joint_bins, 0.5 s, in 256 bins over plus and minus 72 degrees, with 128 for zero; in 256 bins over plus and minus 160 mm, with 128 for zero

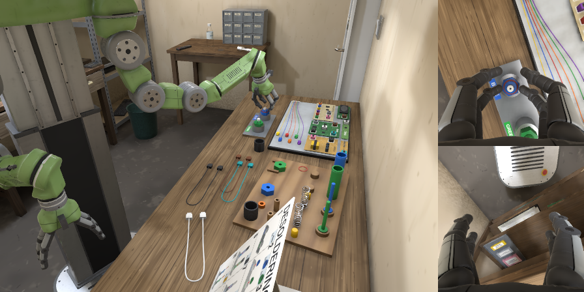R joints -15 -55 56 111 121 147 50, 272 -145 795, 0 0 -100, 9 100 0, 126, tips 18 -74 147, 18 74 147, -18 74 147, -18 -74 147. L joints 78 17 45 51 138 109 -109, 180 802 878, -4 42 -91, 100 9 0, 30, tips 18 23 147, 18 -23 147, -18 -23 146, -18 23 146. Torso joints 640. Base. Camera 959 -232 1427, -63 58 -51, 69 72 -3

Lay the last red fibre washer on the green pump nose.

128 128 128 128 128 128 128 255 128 128 128 128 128 128 128 128 128 128 128 128 125 127 136 129 122 138 122 44 128 126 128 128 129 128 128 130 128 128 126 128 128 128 128 128
